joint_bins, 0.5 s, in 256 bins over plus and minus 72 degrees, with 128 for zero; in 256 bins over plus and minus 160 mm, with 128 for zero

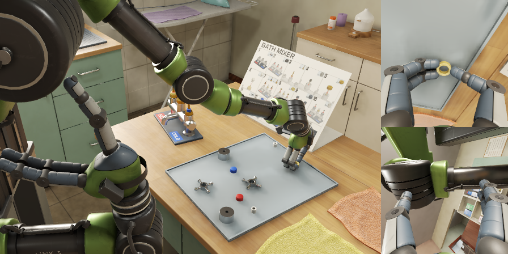R joints 2 -44 135 0 95 0, 77 -220 1404, -72 3 69, -69 2 -72, 126, tips 0 -75 146, 12 74 147, -12 74 147. L joints 7 35 36 -33 -41 -127, 686 332 866, 0 0 -100, 76 65 0, 18, tips 0 18 129, 12 -17 130, -12 -17 130. Torso joints 783. Base. Camera 220 -660 1666, 10 84 -53, 99 -11 0

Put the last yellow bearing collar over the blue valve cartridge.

128 128 128 128 128 128 255 128 128 128 128 128 128 128 128 128 132 112 173 141 103 108 7 128 128 128 128 128 128 128 128 128 128 128 128 128
